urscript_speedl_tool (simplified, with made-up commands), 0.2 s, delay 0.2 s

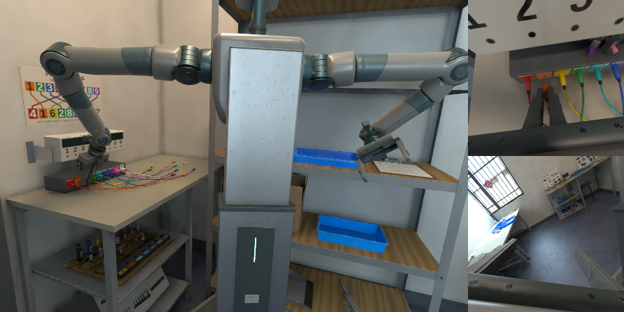R 508 188 803, -25 33 -91, -69 60 41, 128. L -690 388 1137, -46 87 16, 33 0 94, 10. Base. Camera 1235, 1 20 98, 100 -4 0

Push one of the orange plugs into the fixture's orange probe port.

right: speedl(in_tool([0.000, 0.000, 0.000, 0.00, 0.00, 0.00]), a=5)
right: rq_move(0)
left: speedl(in_tool([0.046, 0.007, 0.019, -0.02, -0.06, 0.04]), a=5)
left: rq_move(255)
set_base([0.000, 0.000, 0.00])
